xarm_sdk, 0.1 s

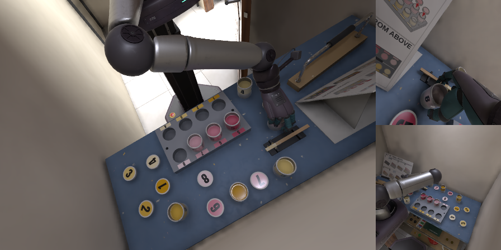R 543 184 61, 0 0 -100, 100 -2 0, 66, tips 15 7 124, 24 88 126, 6 88 125, -10 40 66, -21 39 59. Base. Camera 733 -88 697, -47 -2 -88, 43 87 -25
arm.set_servo_cartesian([543.0, 184.4, 60.7, 179.9, 0.0, 88.7])
arm.set_gripper_position(583)
arm.move_thumb(15.0, 7.1, 124.3)
arm.move_index(23.7, 87.6, 125.7)
arm.move_middle(6.0, 88.3, 125.1)
arm.move_ring(-9.8, 40.0, 66.0)
arm.move_little(-20.9, 39.0, 59.4)
base.move(0.0, 0.0, 0.0)

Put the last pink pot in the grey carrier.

arm.set_servo_cartesian([543.1, 184.3, 61.0, 179.9, 0.0, 88.7])
arm.set_gripper_position(584)
arm.move_thumb(15.1, 8.2, 124.3)
arm.move_index(23.7, 86.1, 125.7)
arm.move_middle(6.0, 86.1, 125.1)
arm.move_ring(-9.8, 40.0, 66.4)
arm.move_little(-20.6, 39.1, 59.6)
base.move(-0.2, 0.0, 0.0)
